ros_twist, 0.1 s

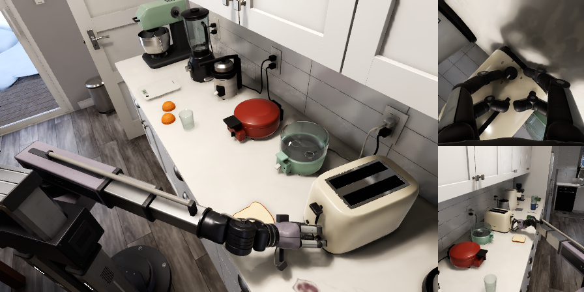R 43 -939 50, 45 -79 -42, 41 60 -68, 34, tips 18 -20 138, 18 30 147, -18 11 108, -18 -11 108. Camera -383 -846 775, 68 27 -68, 28 -95 -10

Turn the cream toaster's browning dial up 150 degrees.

twist: {linear: {x: 0.000, y: 0.000, z: 0.000}, angular: {x: 0.00, y: 0.00, z: 0.00}}
gripper: {position: 0.031}
thumb: {thumb_x: 0.000, thumb_y: 0.062, thumb_z: -0.014}
index: {index_x: 0.000, index_y: -0.036, index_z: 0.003}
middle: {middle_x: 0.000, middle_y: 0.000, middle_z: 0.000}
ring: {ring_x: 0.000, ring_y: 0.000, ring_z: 0.000}
